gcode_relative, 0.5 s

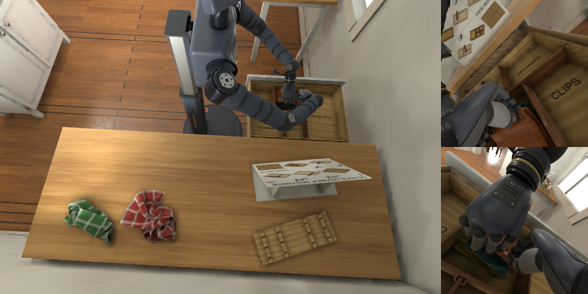R 547 19 71, -6 2 -100, -1 100 2, 0, tips 16 40 125, 21 53 126, 4 50 125, -12 47 122, -27 49 110. L 457 17 69, 7 -2 -100, -1 100 -2, 0, tips 13 -37 125, 22 -52 126, 4 -51 127, -13 -47 121, -27 -49 109. Base. Camera 92 -681 1202, -1 30 -95, 100 7 1

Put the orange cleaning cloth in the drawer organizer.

T1 G91 G1 X-0.1 Y-18.4 Z-17.3 A0.0 B0.0 C0.0 S0.2
T2 G91 G1 X0.0 Y-18.0 Z-16.7
